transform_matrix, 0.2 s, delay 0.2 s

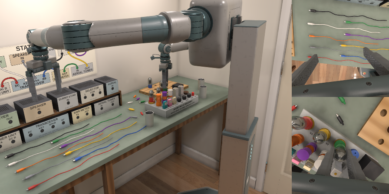R 453 -294 957, 0 0 -100, 20 -98 0, 32. L 653 502 1142, 0 0 -100, 0 -100 0, 128. Base. Camera -340 1255 1577, 49 -79 -37, -86 -51 -3
right matrix: 0.980 0.199 -0.001 0.453 0.199 -0.980 -0.003 -0.294 -0.001 0.002 -1.000 0.957; gripper: 0.032
left matrix: 1.000 0.001 -0.002 0.653 0.001 -1.000 0.000 0.502 -0.002 0.000 -1.000 1.142; gripper: 0.128
base: 0.000 0.000 0.000

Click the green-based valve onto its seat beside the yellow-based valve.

right matrix: 0.983 0.185 -0.001 0.453 0.185 -0.983 -0.003 -0.292 -0.002 0.002 -1.000 0.955; gripper: 0.022
left matrix: 1.000 0.001 -0.002 0.653 0.001 -1.000 0.000 0.501 -0.002 0.000 -1.000 1.143
